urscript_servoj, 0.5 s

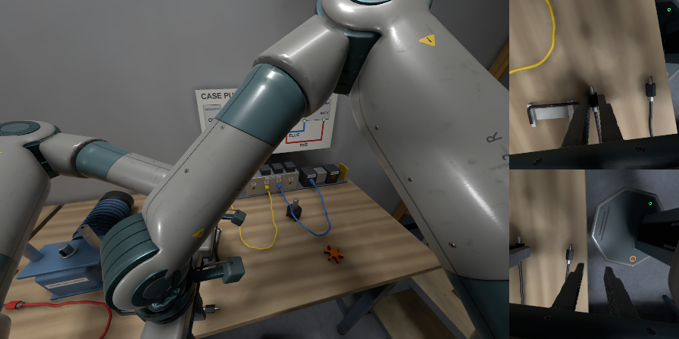R joints 129 -13 -101 129 -68 53 37, 240 114 932, 0 0 -100, -100 -8 0, 36. L joints 103 34 -104 138 -88 78 -163, 400 124 877, 0 0 -100, -100 -7 0, 15. Torso joints 617. Base. Camera 144 4 1362, 83 1 -55, 2 -100 0
servoj([2.2480, -0.2202, -1.7550, 2.2598, -1.1928, 0.9281, 0.6373]) # right
rq_move(183) # right
servoj([1.7968, 0.5870, -1.8172, 2.4052, -1.5339, 1.3551, -2.8469]) # left
rq_move(224) # left
set_torso([0.617])
set_base([0.000, 0.000, 0.0000])

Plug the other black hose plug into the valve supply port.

servoj([2.1867, -0.1652, -1.8399, 2.1704, -1.2029, 0.9612, 0.4817]) # right
servoj([1.8487, 0.6123, -1.7888, 2.2412, -1.4275, 1.3865, -2.8620]) # left
rq_move(254) # left
set_torso([0.618])
